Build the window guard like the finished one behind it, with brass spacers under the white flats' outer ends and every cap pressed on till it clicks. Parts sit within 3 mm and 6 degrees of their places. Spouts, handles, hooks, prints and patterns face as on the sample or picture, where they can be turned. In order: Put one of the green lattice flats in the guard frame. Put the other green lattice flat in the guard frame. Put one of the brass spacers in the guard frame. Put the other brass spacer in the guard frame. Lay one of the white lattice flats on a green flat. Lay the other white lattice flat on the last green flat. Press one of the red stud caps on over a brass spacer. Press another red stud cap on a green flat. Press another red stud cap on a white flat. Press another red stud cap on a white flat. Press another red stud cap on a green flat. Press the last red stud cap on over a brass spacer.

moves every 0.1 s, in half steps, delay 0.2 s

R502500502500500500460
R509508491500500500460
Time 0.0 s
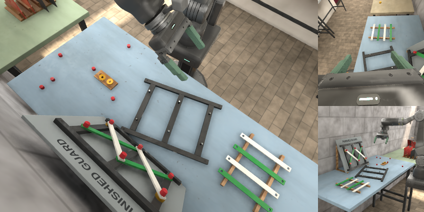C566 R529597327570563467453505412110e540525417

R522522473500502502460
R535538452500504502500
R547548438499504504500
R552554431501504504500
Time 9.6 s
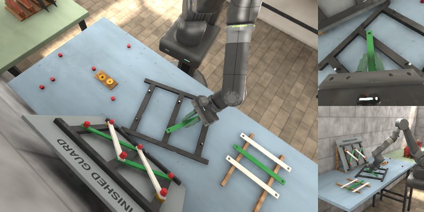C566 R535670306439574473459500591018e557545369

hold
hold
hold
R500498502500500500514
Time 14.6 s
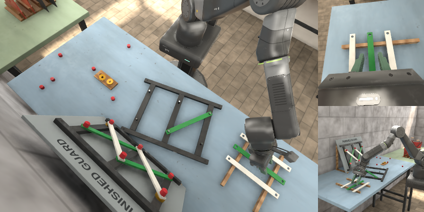C566 R613670263550576459436500423038e575562355

hold
hold
R500498502500500500462
hold
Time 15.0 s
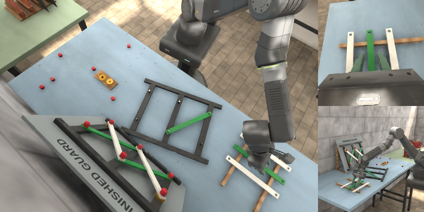C566 R613674262551576459437500423038e575564354

hold
hold
hold
hold
hold
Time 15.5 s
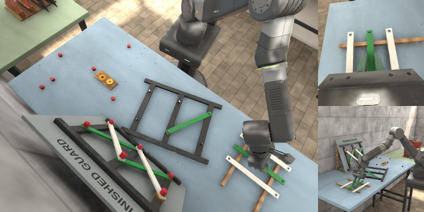C566 R613674262551576459437501423018e575564354

hold
R493474505498506500500
R485452508498512500500
R463448517498522498500
R444464524499532496500
R433474529497536493500
R431482531495536491500
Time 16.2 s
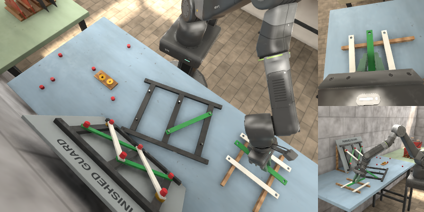C566 R609666264547575454430500429018e573557359

R427488530493534491500
R427492530493534493500
R427494532495536495500
R426496534496536497500
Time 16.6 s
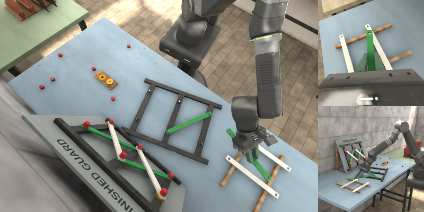C566 R594662270537570440413503450018e568549366

R424496534496536497500
R422498535496536497500
R422500535496536497500
R424500538498536498500
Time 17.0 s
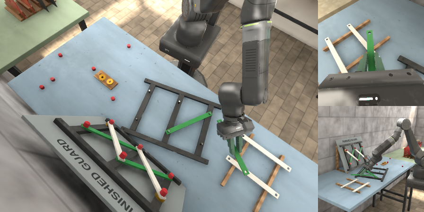C566 R578661276522567429403505475018e563544372

R422500537498536500500
R422500537498538500500
R424500538500538500500
R424500538500536502500
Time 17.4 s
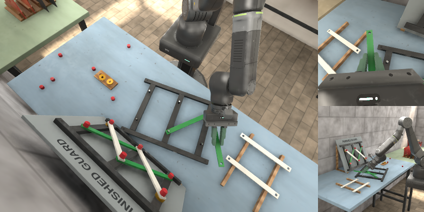C566 R561661284502565424400506502018e559541376

R424500538500536502500
R428500536502536502500
R432500537504536501500
R436500535506536501500
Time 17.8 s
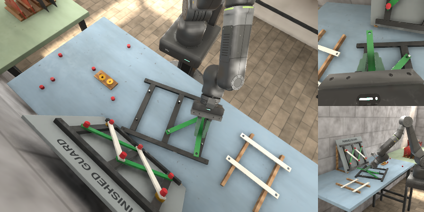C566 R545661292481565426405506530018e555539378

R439500534508536499500
R441500532508536497500
R443502532508536497500
R445502535511534495500
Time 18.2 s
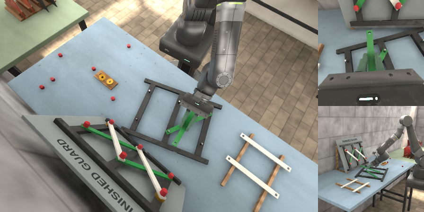C566 R531662299462568437417504555018e551538380

R442504536511534493500
R438506538509536495500
R436510537507536497500
R438512536502534498500
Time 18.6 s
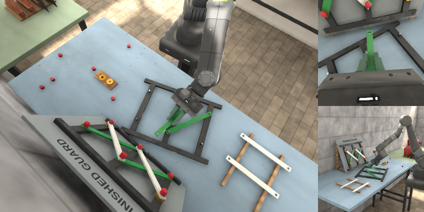C566 R518663306450574455434501575018e545538381

R449514531500528498500
R464514523500520500500
R482508512500512500500
R495502505
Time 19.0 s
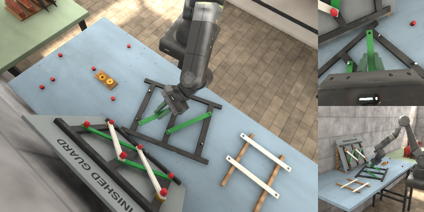C566 R505666313442576470455500589018e540539379

hold
hold
hold
hold
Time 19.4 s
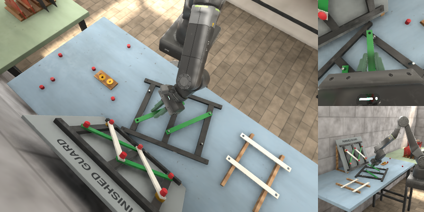C566 R503667315441576474460500591018e539540377

hold
R502498500
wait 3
R494500513
R489502523
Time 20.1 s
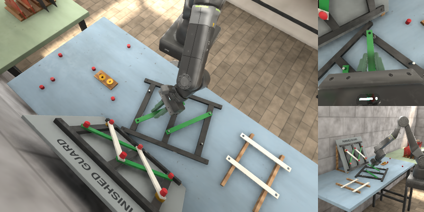C566 R503667315441576473459500591018e539540377

R491502521500498500500
R496504514
R497510508
R499518504
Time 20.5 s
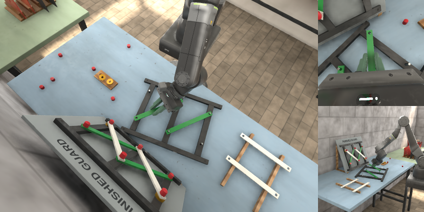C566 R501668318441576473459500591018e538540378

R502526502
R500528502500500502500
R500518502
hold
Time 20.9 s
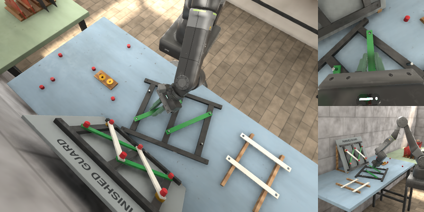C566 R501673318441576473459500591018e538542375

R502498502
hold
R500500502500500500514
hold
hold
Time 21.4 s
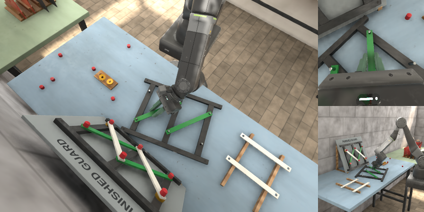C566 R501674318440576473459500591018e538543373

hold
hold
hold
R500494502
R497476506500502500500
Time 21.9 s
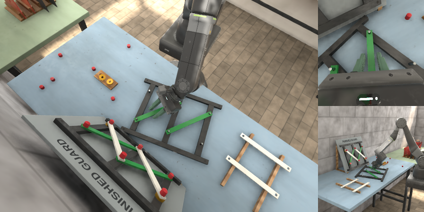C566 R501674318440576473459500591032e538544373

R488456512500506498516
R463448531500510498500
R439456548500514498500
R425470560500516498500
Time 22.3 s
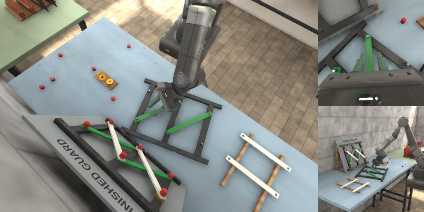C566 R499668320440576475462500592034e538541377

R420484563500518498500
R418492563503518496500
R418496563503518496500
R418498565500518498500
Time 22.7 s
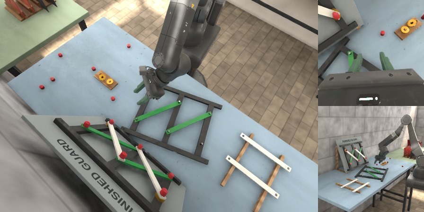C566 R483663333439577483473500596048e531536388

R420500565500516498500
R420504563500516498500
R423508560500518500500
R438514550500514500500
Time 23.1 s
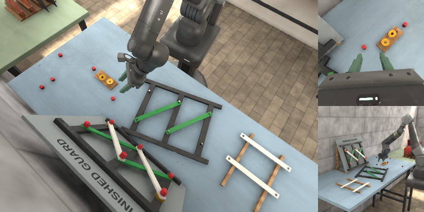C566 R465663347439579491486500599048e522535394

R456516538500510498500
R477510521500506500500
hold
hold
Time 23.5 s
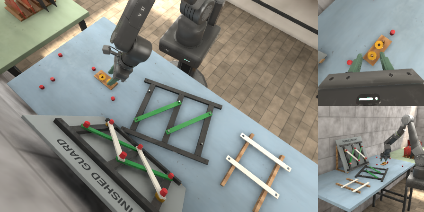C566 R452666357440580497495500600048e514537397

R502498500500500500500
hold
hold
R496512499
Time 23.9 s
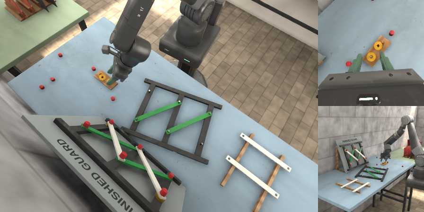C566 R452666357440580497496500600048e513537397

R490526501
R490528501
R496522499
hold
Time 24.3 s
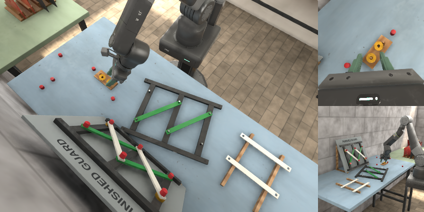C566 R450670357440580497496500600048e511539395

R502502502
hold
R502498502500500500460
R502498500500500500460
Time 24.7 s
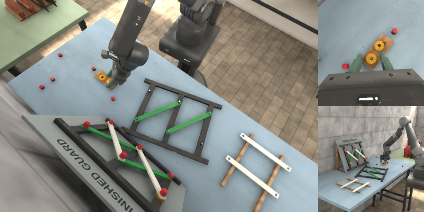C566 R450672357440580497496500600048e509541393

R502498500500500500460
hold
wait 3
R502500502500500500460
R502500502500500500490
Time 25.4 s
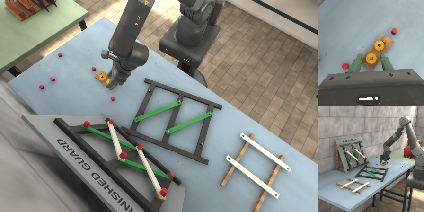C566 R450672356440580497496500600042e509541393

R502500502500500500490
R502500500500500500490
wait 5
R506476501
R518454499500498502500
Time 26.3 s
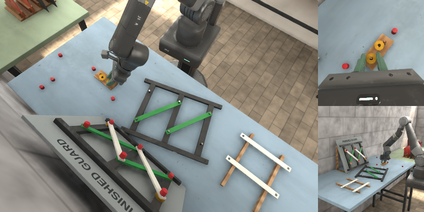C566 R450672356440580498496500600028e509541392

R554452491500494500500
R587466484500490500500
R602480480500488500500
R606490481500488500500
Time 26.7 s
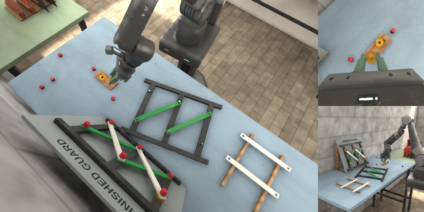C566 R458664355440580496493500600028e516536397

R605496483500488498500
R604500482500488498500
R604504480500488500500
R602510482500488500500
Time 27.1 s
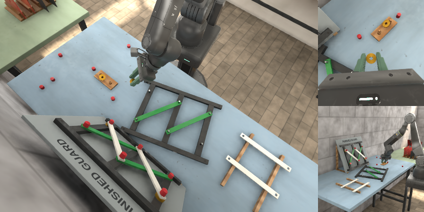C566 R481662350440580490484500599028e528532398

R583516486498490498500
R560518490498494498500
R533512495500496500500
R510504499500498500490
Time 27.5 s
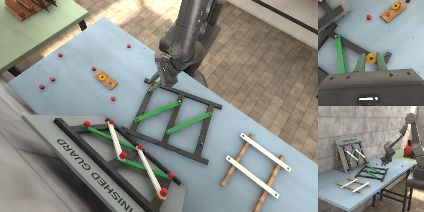C566 R500665347441580485476500597025e538532394

R500500502500500500490
R498498502500500500490
hold
hold
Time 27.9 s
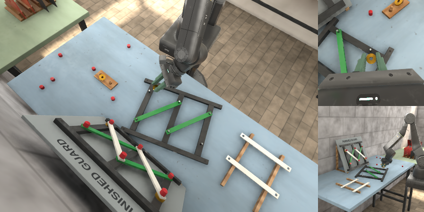C566 R503666346441579485475500597026e539533392

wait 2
R479500495
R459502490
R463504493
R480506495498500500500
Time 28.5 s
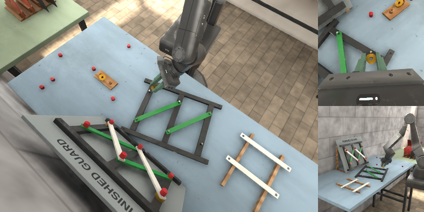C566 R500666345441580485475500597026e538533392

R494510499
R498518500
R500526502
R502530502
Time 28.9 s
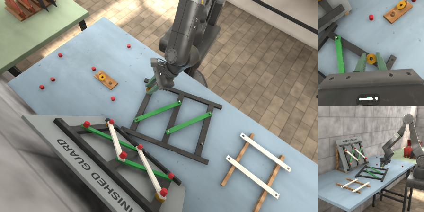C566 R496668344442580484475501597026e535534390

R502518502
R500506502
R500502502
hold
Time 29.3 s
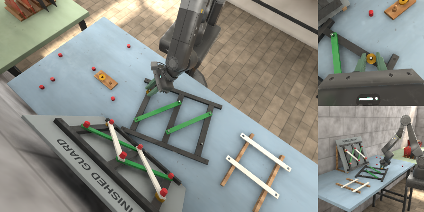C566 R496673344441579484475501597026e534537384

hold
R500500502
R500498502500500500516
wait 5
R500496502
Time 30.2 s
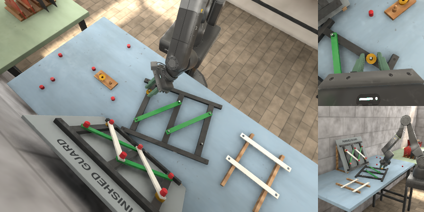C566 R496673344441579484474501597042e534537385

R498480502500498500500
R493462503500492500500
R483460506500480500500
R471470508500470500506
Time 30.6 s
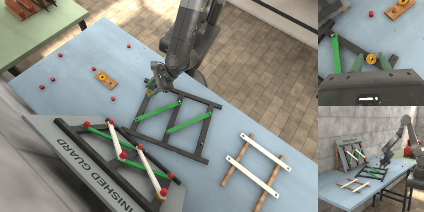C566 R496671344442580484474500597042e534536387

R462480509500464502500
R462486511497464504500
R460490510497464506500
R460492512499464506500
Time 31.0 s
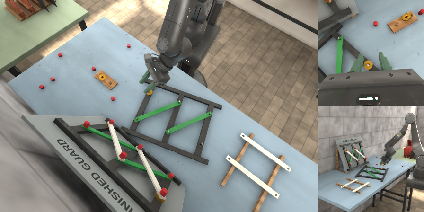C566 R490664345446579472455500589042e533531398

R458492512499466506500
R456492514501466506500
R454496514501464506500
R454496514501466506500
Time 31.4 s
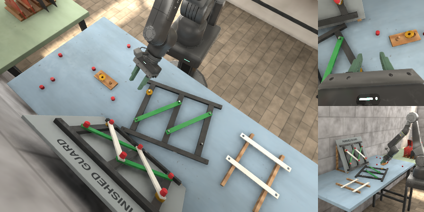C566 R481663348452577457433499574048e528530404

R454496514501466506500
R453498516501466506500
R453498516501466506500
R455498516504464503500
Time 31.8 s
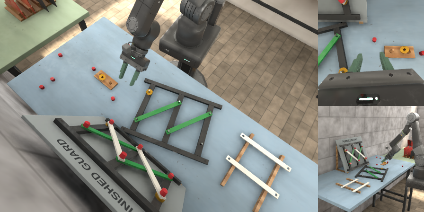C566 R471662351462575447415495553048e521531407

R462500515506464499500
R467502516510466497500
R472504514514470498500
R474504512516470498500
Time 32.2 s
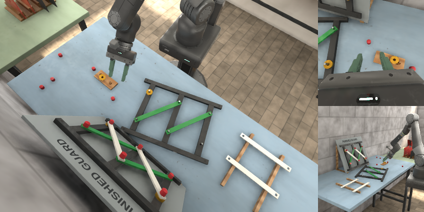C566 R461662354476576440404492528048e513533409

R476504513519470497500
R475506517521472497500
R469506518520472501500
R465508517518470503500
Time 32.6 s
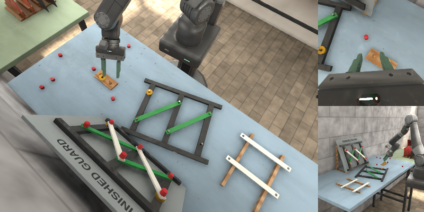C566 R455663357492584446400493504048e508536407

R463510519512468502500
R463512517508466503500
R472512514504472503500
R482512510502480502500
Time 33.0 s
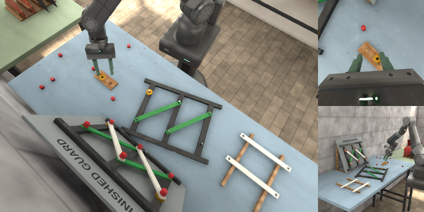C566 R447665361503590457402494480048e502540405

R493506505
hold
R502498500500500500500
hold
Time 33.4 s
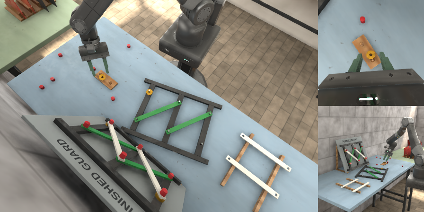C566 R442668363508591459407493465048e496543404

hold
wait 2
R504498501
R506498501
hold
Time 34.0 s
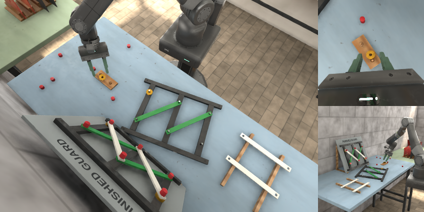C566 R442668363509591459407493465048e496543404

hold
hold
R503510492
R504524486
R506528489
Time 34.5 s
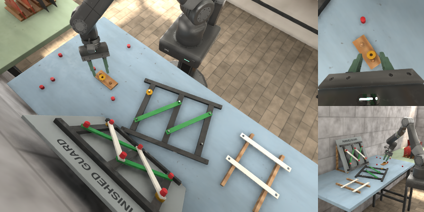C566 R442668363509591459407493465048e496543404

R505522497
R502510500
hold
hold
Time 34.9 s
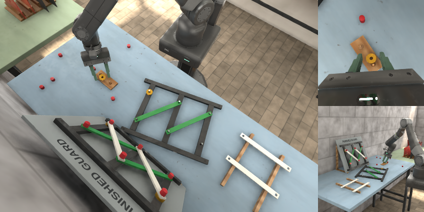C566 R443674361509591459407493465048e493546401

R504498501500498502460
R504498501500498502460
R502498500500500500460
R502498502500500500460
R502500502500500500473
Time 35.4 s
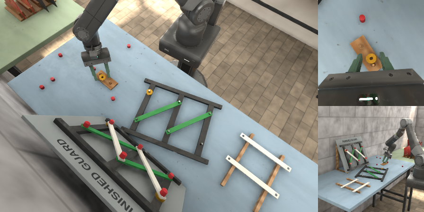C566 R443674361508591459407492464046e493546401

hold
hold
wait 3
R509474495498500500500
R522452489
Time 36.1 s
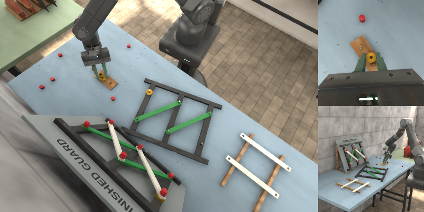C566 R443674361508591459407493464026e493546401

R551450471494498497500
R577464452493496495500
R589478442491496495500
R591486440491496495500
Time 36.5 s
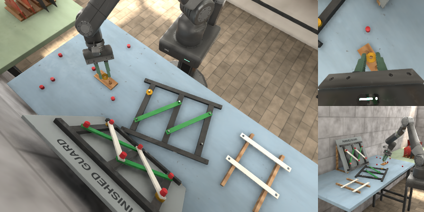C566 R450665356510590457407493464026e500541403

R591492440491496495500
R593496441491496493500
R593498441491496493500
R593496441491494495500
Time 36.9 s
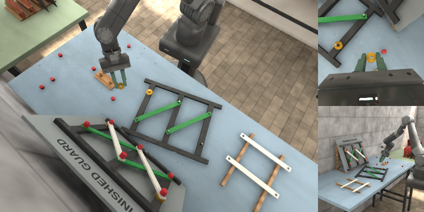C566 R470663343515586452408494461026e510538400

R591496442491494495500
R591498442491496493500
R593498443491496493500
R591498442491496495500
